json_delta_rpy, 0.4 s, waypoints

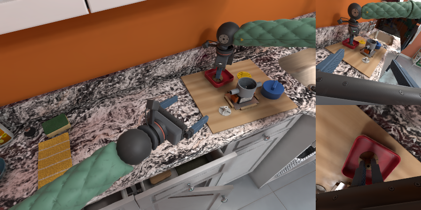R 620 -686 950, 0 0 -100, 35 -94 0, 13. L 531 -324 1112, -7 -98 -18, -100 6 5, 110. Camera 331 -14 1584, 46 -43 -77, -73 -68 -6

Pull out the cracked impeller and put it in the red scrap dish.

{"right": {"position": {"x": 0.0, "y": 0.7, "z": 4.7}, "rotation": {"roll": -0.5, "pitch": -0.4, "yaw": 0.0}, "grip": 0.28}, "left": {"position": {"x": 0.1, "y": -0.3, "z": -0.1}}}
